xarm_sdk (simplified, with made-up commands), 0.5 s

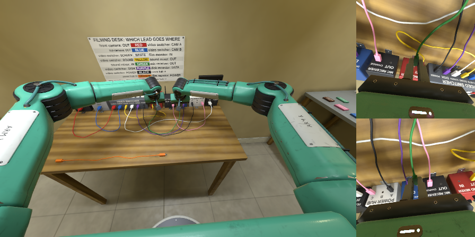R 773 -59 76, 42 0 -91, 0 100 -1, 11. L 773 94 84, 41 5 -91, -10 99 1, 11. Base. Head -4 43. Camera 140 -6 561, 73 -5 -69, -7 -100 0
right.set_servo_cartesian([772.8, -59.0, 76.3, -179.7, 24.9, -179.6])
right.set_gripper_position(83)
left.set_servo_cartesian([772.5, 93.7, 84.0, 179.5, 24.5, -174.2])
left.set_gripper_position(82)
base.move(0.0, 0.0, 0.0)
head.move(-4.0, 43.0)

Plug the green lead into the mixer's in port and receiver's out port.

right.set_servo_cartesian([772.7, -59.2, 76.2, -179.7, 24.9, -179.6])
right.set_gripper_position(0)
left.set_servo_cartesian([804.5, 78.3, 56.0, 180.0, 25.0, -179.9])
left.set_gripper_position(0)
base.move(-0.1, 0.0, 0.0)
